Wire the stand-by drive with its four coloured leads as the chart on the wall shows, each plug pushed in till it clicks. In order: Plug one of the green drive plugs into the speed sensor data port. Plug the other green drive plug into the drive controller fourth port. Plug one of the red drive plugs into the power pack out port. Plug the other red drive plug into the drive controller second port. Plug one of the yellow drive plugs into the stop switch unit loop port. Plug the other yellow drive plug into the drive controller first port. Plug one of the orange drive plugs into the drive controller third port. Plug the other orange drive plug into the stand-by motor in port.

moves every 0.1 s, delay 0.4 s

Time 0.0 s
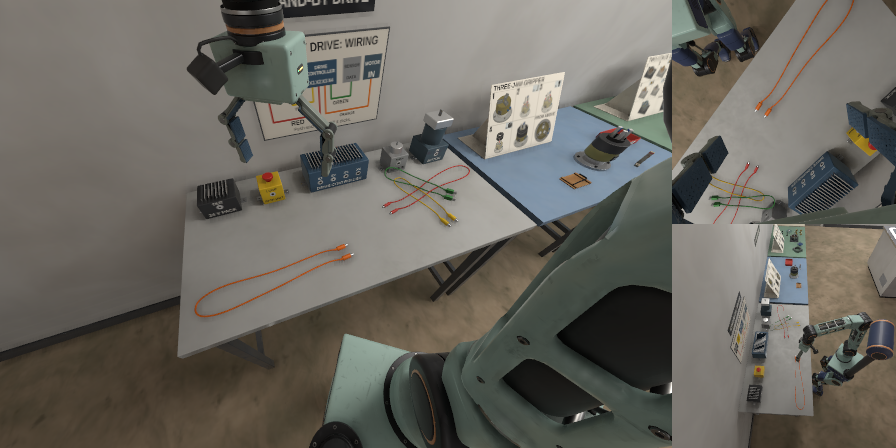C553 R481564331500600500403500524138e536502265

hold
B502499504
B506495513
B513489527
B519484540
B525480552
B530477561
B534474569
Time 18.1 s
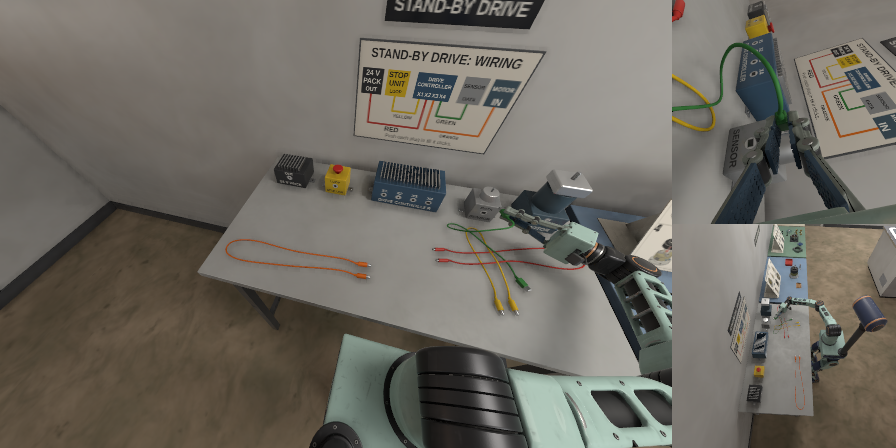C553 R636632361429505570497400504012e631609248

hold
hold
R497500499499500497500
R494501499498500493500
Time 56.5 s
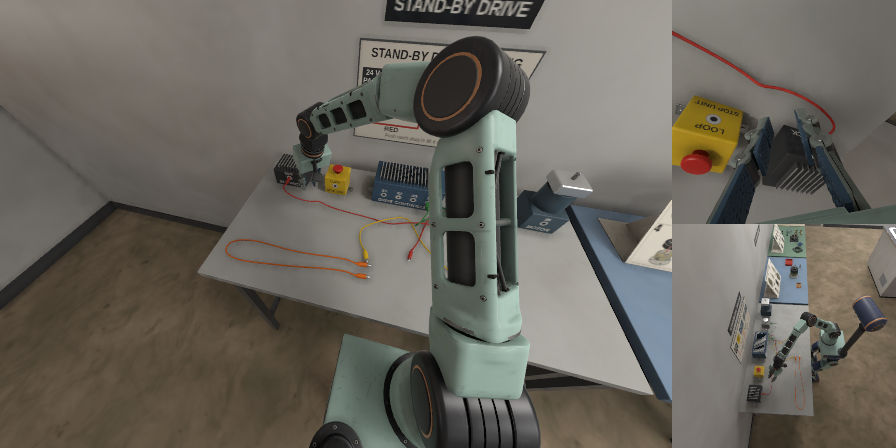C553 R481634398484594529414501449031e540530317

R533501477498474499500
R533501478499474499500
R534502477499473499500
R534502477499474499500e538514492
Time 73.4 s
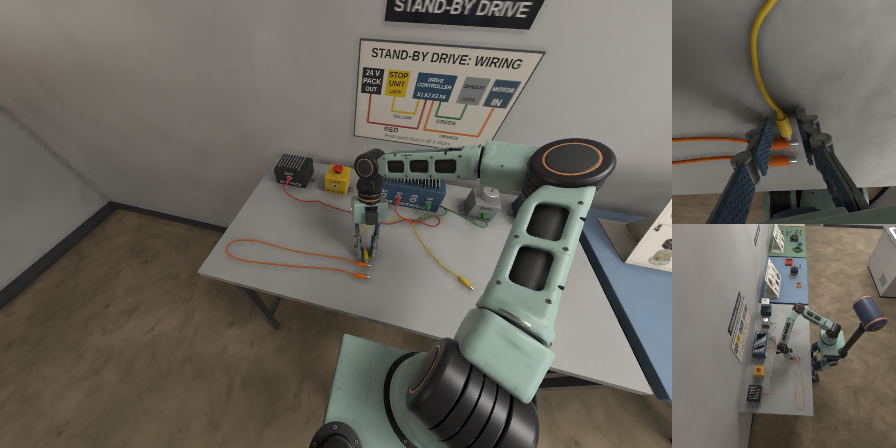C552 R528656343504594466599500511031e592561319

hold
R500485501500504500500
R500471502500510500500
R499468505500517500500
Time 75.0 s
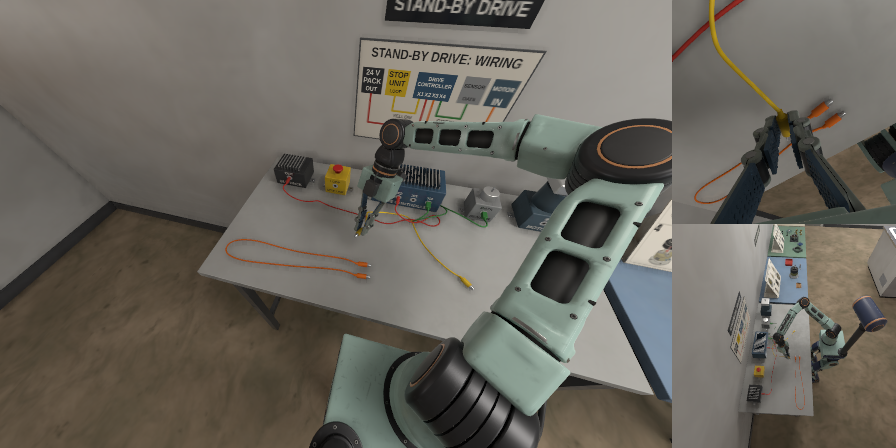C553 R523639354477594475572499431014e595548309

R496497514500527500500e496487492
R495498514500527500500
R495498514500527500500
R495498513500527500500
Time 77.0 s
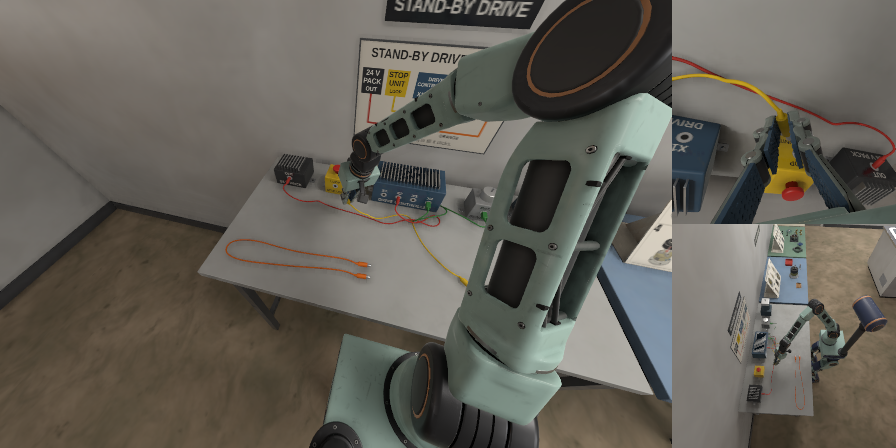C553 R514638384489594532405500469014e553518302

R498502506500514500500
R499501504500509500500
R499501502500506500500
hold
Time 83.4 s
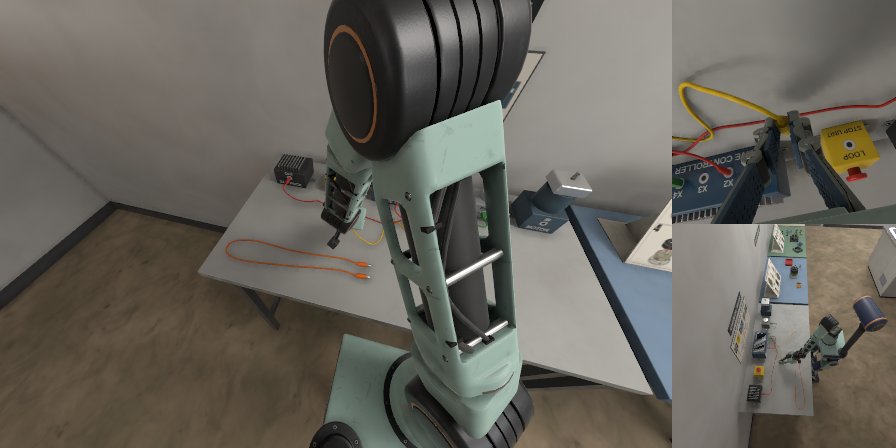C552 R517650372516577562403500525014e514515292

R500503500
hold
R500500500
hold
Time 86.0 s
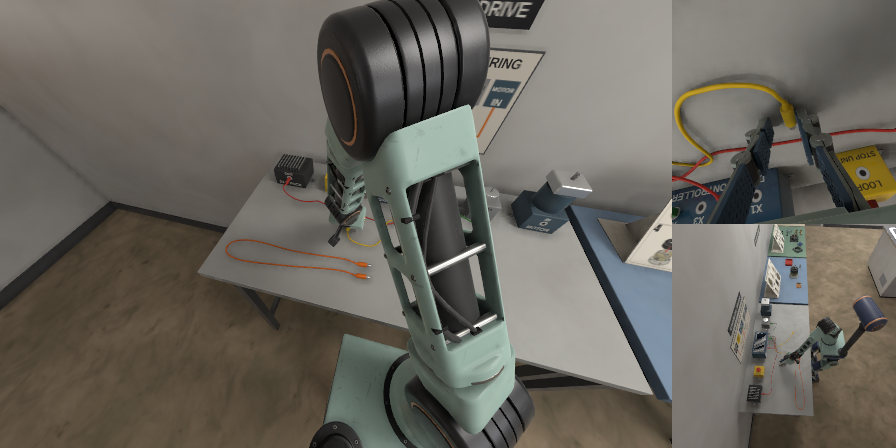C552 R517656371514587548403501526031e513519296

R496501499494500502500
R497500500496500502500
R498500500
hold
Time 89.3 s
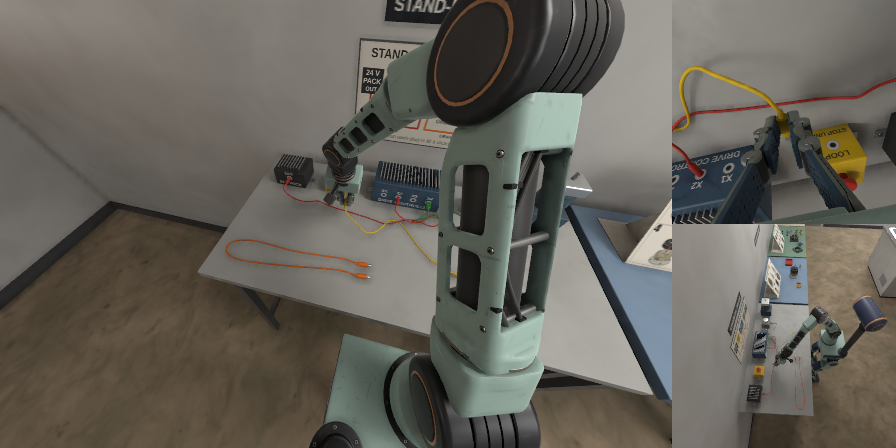C553 R512640386508594532403501523014e536517301

hold
R489502506
R478505512
R473512517
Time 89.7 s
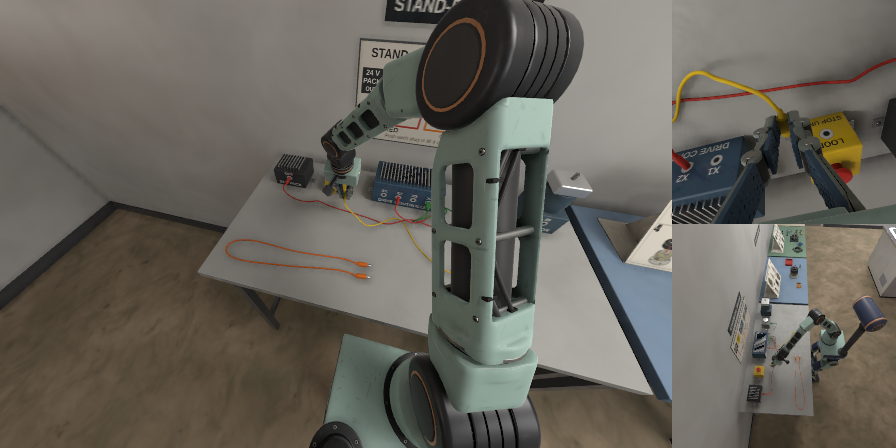C553 R511639391509594533403500524014e535520306

R477517520
R485516518
R493512515501500501500
R499505512
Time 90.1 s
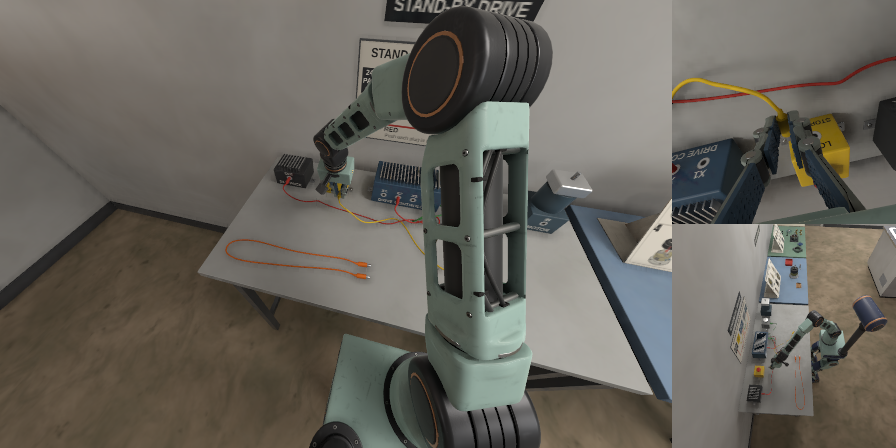C553 R505641394509594533403501524014e533523308

R502502510
R502500510
R503500509
R503499509501500500500
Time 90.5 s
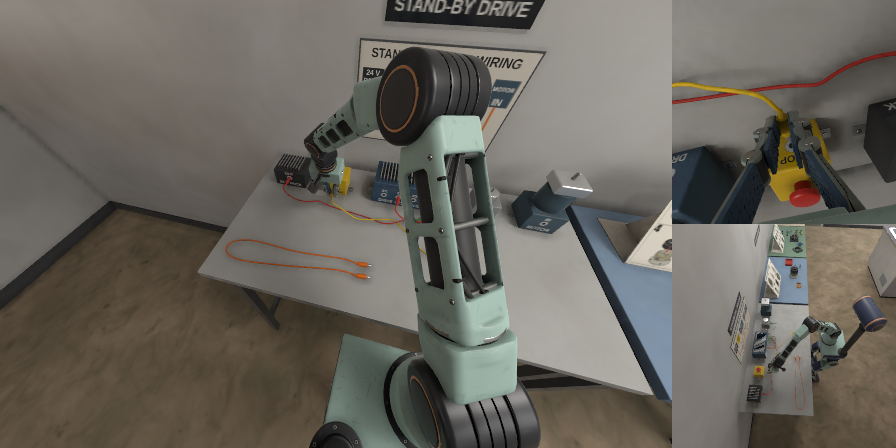C553 R500647402509594533403500524014e528531316

R504498511503501500500
R505498515e503503504
R506498519504500500500
R507498522
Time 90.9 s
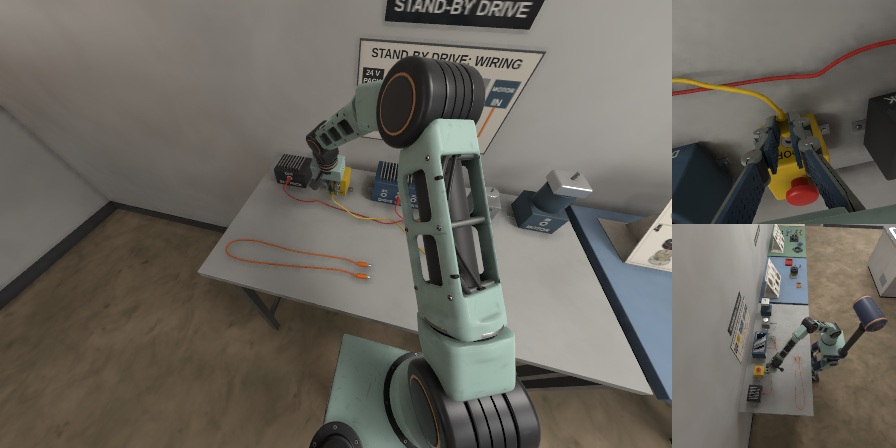C552 R500647405508594532403500524014e529533318

R507498524
hold
hold
R505501517
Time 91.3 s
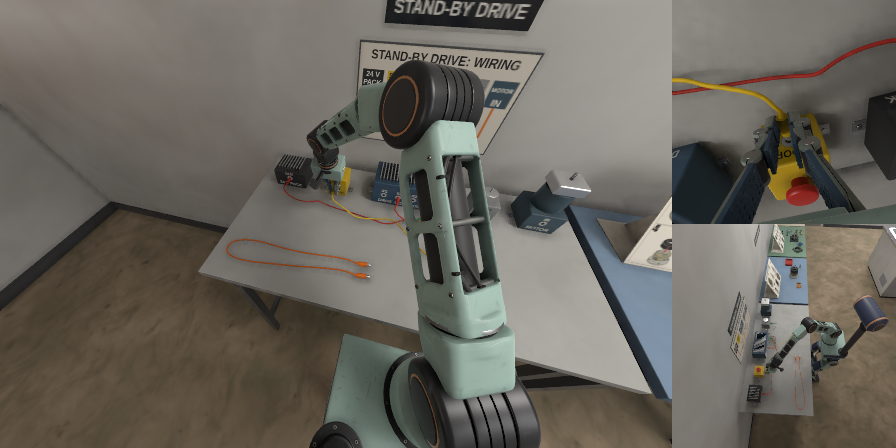C552 R501647407508594532403500524015e530535321

R505501518
hold
hold
R504501512502500500500
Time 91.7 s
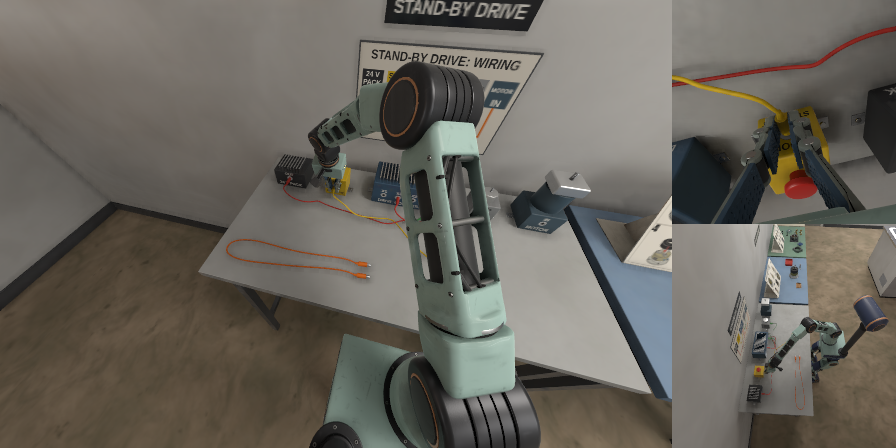C552 R501647409508594533403500525014e530535321

R502501506501500500500
R500502499
R499502493
R497502487
R497501481
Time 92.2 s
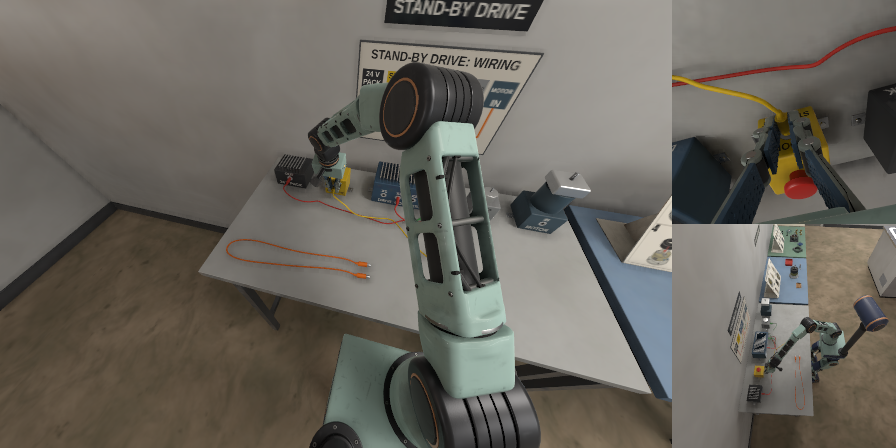C552 R501647408508594533403500525014e530535321

R502498483
R509494486
R519488485499500500500
R526484485
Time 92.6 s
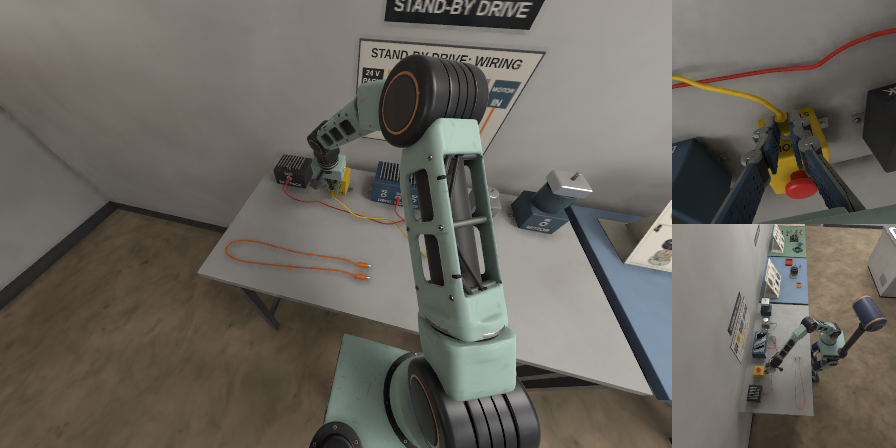C553 R500647405508594534403499525014e529532317

R524485488
R517490491
R508496496
R503499499
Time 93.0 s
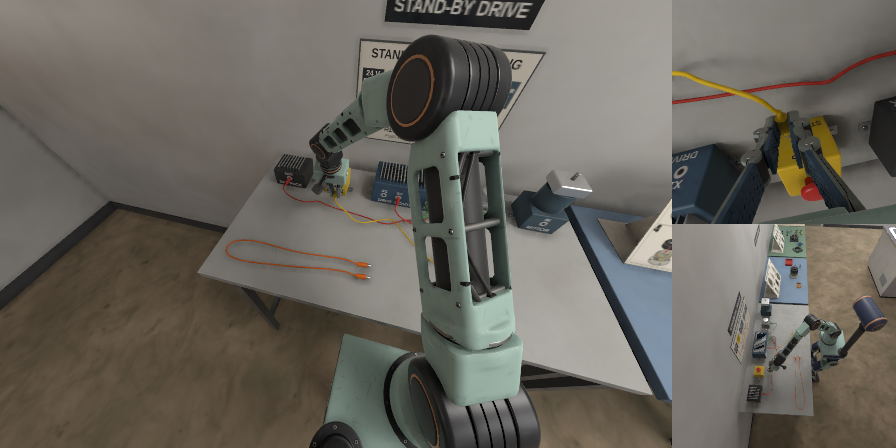C553 R504644398508594534403500525014e531527313

hold
hold
R501501489502500499500
R504502476505500498500
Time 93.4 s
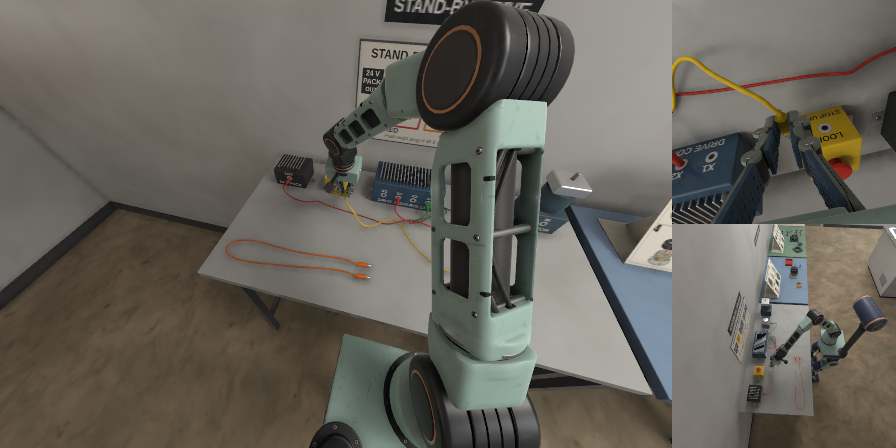C552 R512640394508594533403499525014e536522308

R506503463509500497500
R508505455510500497500e477480463
R507511459508500498500e473487470
R506517469505500498500e467497481
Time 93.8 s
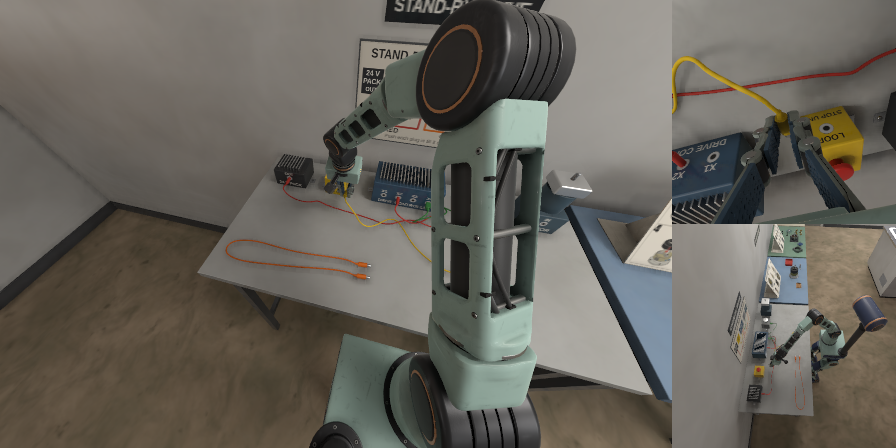C553 R512640392509594534403500525014e535521306

R504524480503501498500e463506493
R502529489e468514506
R501527496e484514515
R501520500
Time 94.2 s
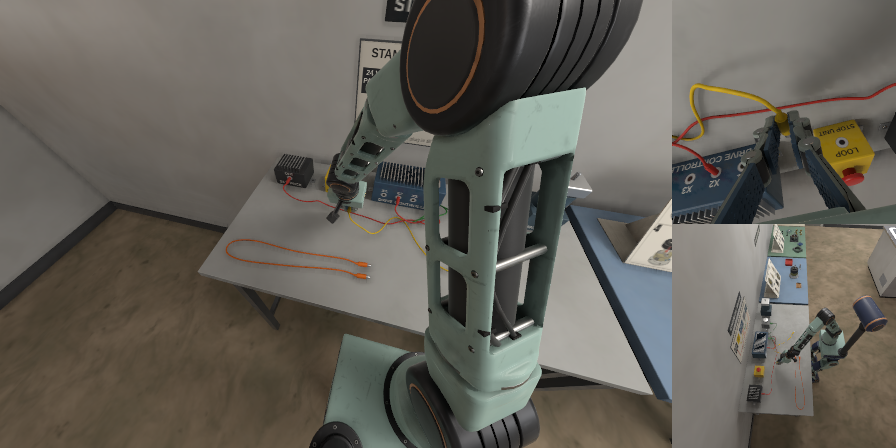C552 R515642376511588547403499524014e526513293

R500510500
R499503500
hold
R500501500
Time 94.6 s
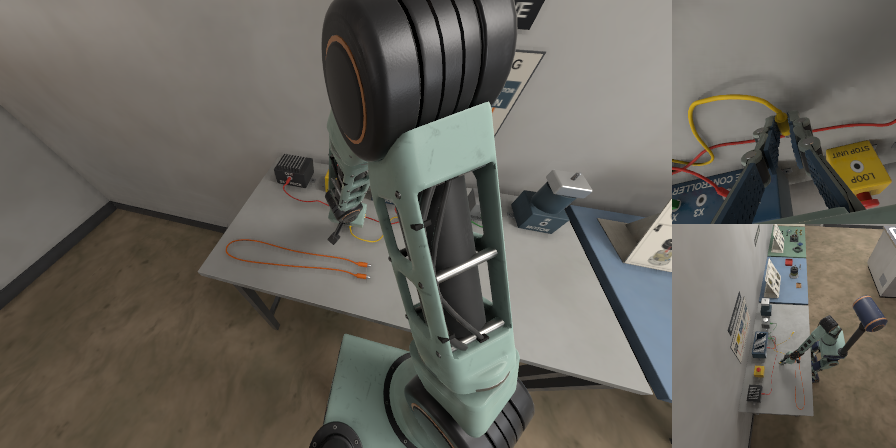C553 R517653371513586549403501525014e514517293

hold
R500501500500500500518
hold
hold
hold
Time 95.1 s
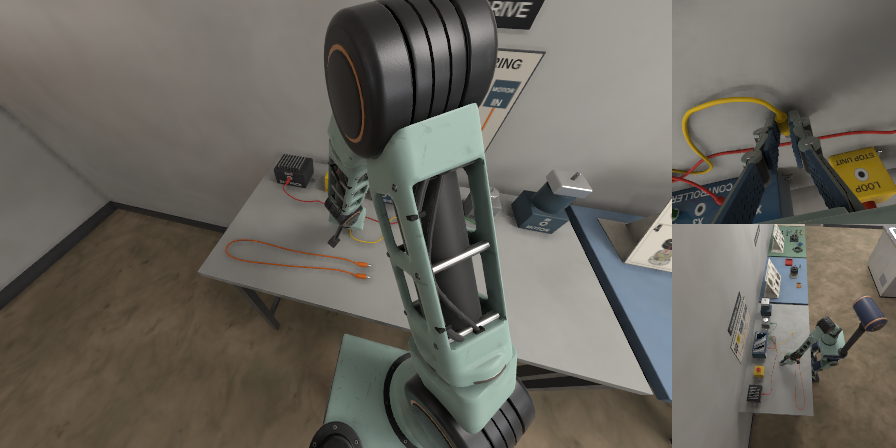C552 R516656371513586550403500525014e514518296

hold
hold
R501502499496498500500e499500500
R499502500494496501500
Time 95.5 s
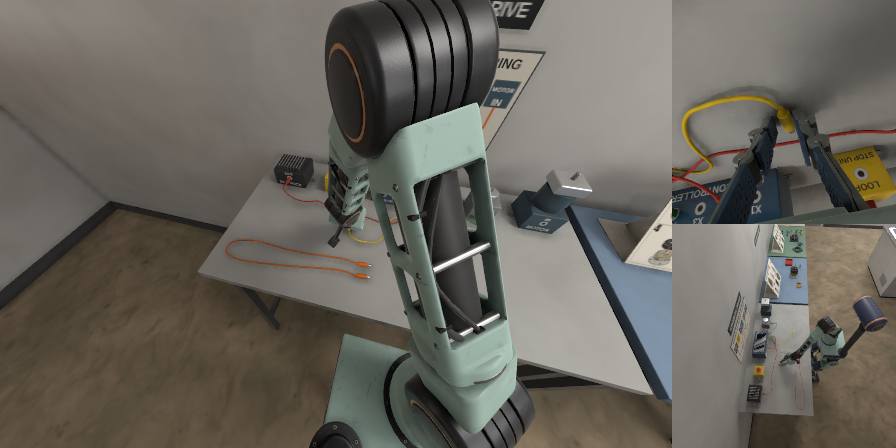C552 R516656371513586550403500525031e514518296

R497502501493495502500e510499504
R496502501493496502500e525499510
R496502501493496502500e535499514
R496501501493495502500e533500513
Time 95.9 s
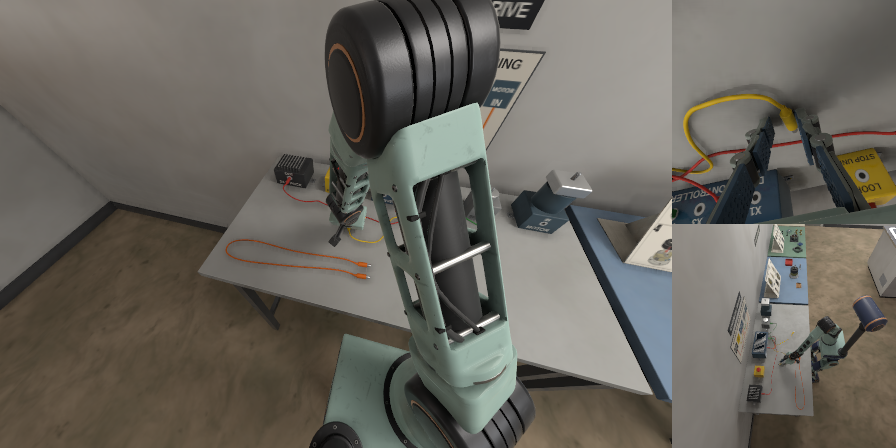C552 R517656371512587547403501523031e514518296

R496501501494496502500e528501511
R497501501497497502500
hold
hold
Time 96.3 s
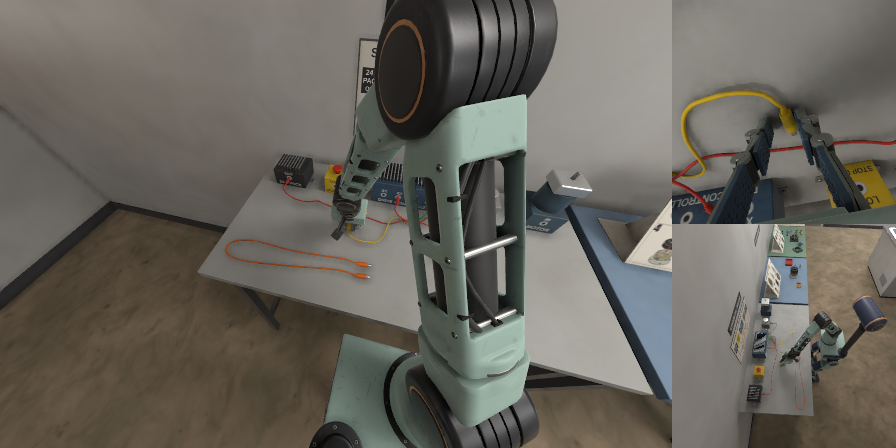C552 R516656371508592538402501518031e524518299

R499500500500500501468
hold
hold
hold
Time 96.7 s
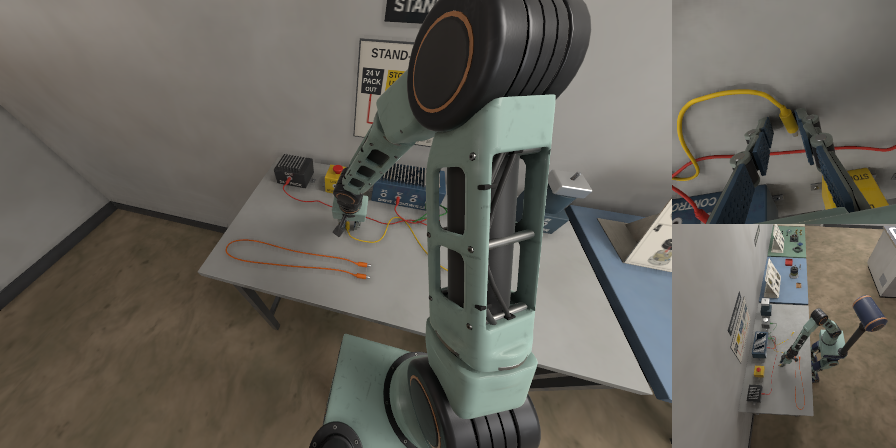C552 R515656371506594534401501514032e532518303

hold
hold
hold
hold
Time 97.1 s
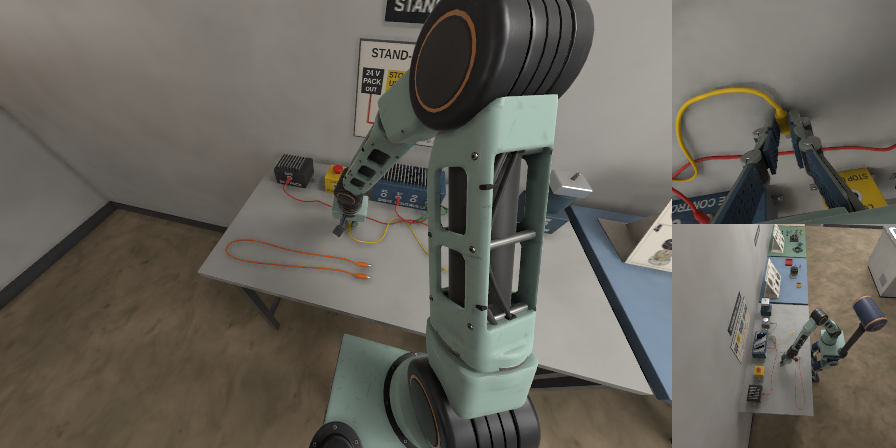C553 R515656371505594534401500514014e532518302

R500488501
R500475502
R498465509500502500500
R496464520499503500500
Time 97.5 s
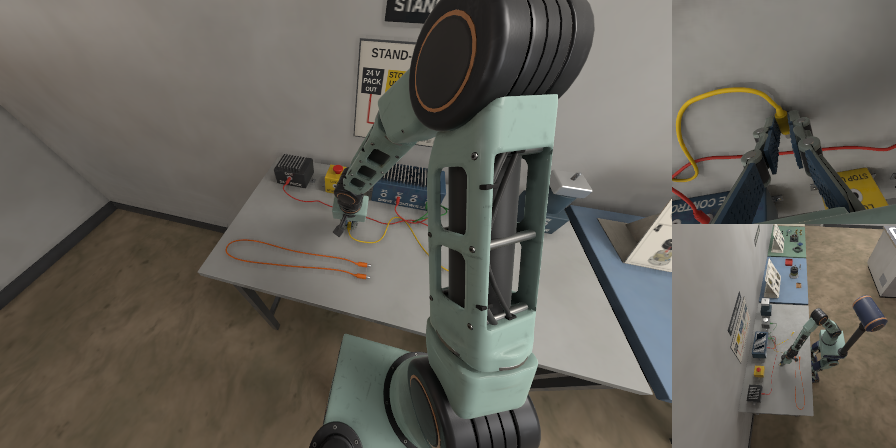C553 R515656371505594534401500514014e532518302

R493475533499505500500
R492487542499506500500
R492497537499505500500
R494499526500504500500
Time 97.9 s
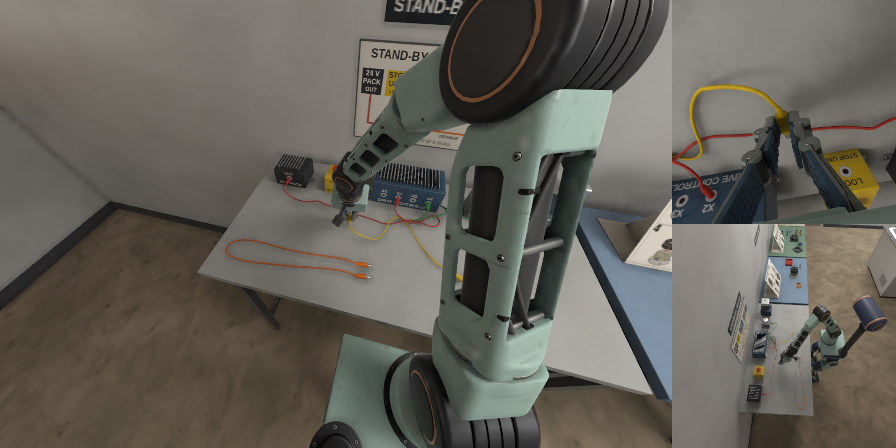C552 R515645373505594534401500516014e537515298

R498499513
hold
R500500500
hold
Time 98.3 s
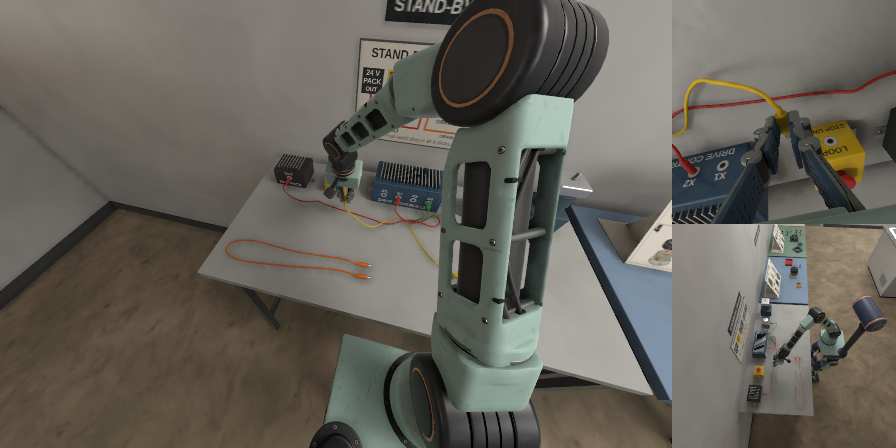C553 R511640388508595530403501524014e538519305

R500500498
R503501490
R506503480
R509505469
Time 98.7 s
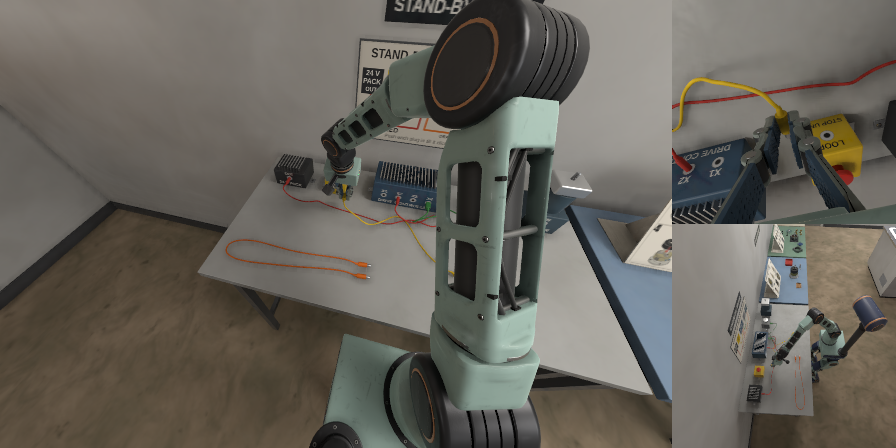C553 R511639390508595531403500525014e537521307

R511507461
R510514465
R507522475
R503528487
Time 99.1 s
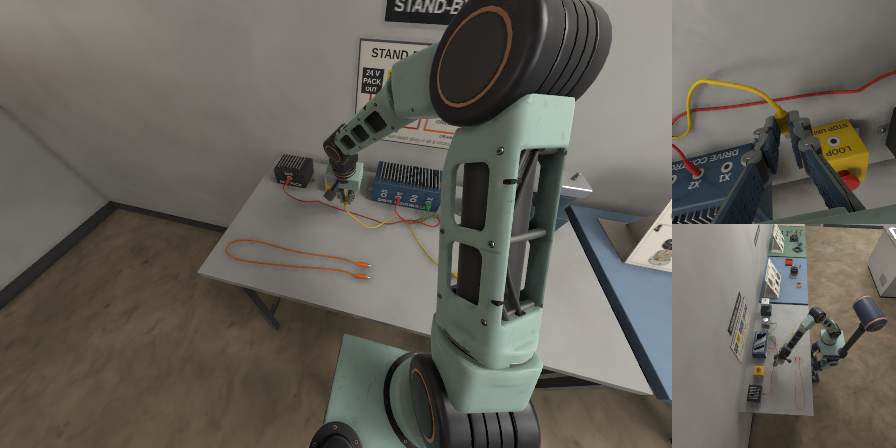C553 R513640384508594532403500525014e537519304

R501527496499500500500
R500522499
R500514500
R500506500
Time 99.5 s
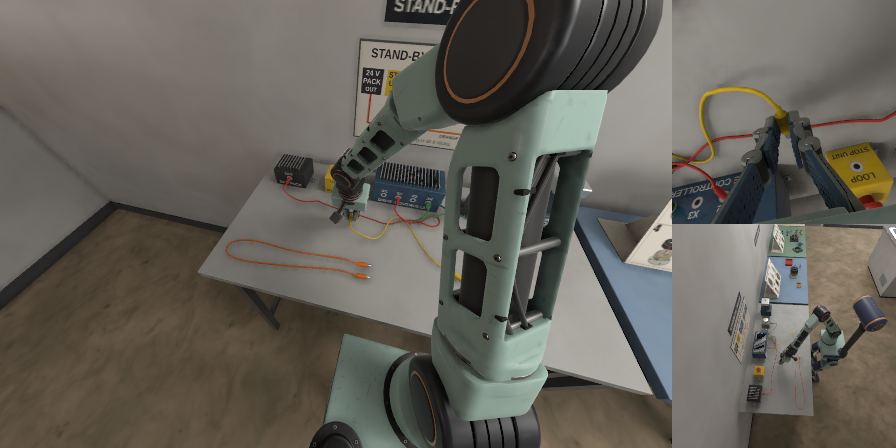C553 R517648371508594532403500525014e536515298

hold
hold
hold
R500500500500500500518
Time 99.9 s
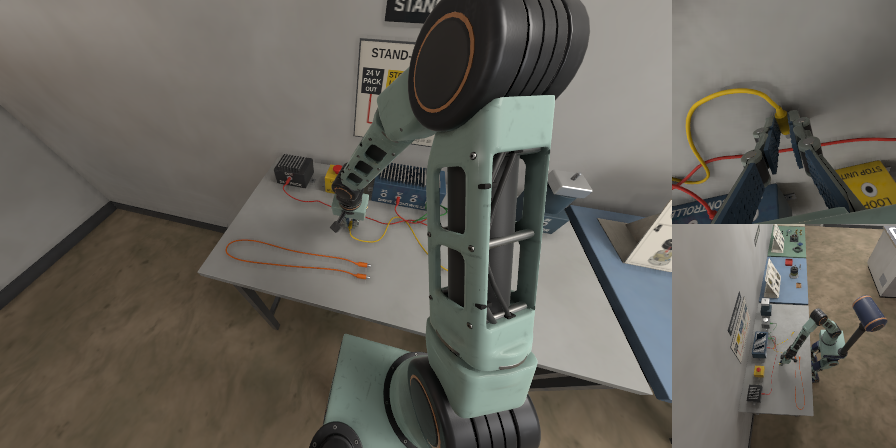C553 R517656371508595531403500525014e532518303

hold
hold
hold
hold
hold
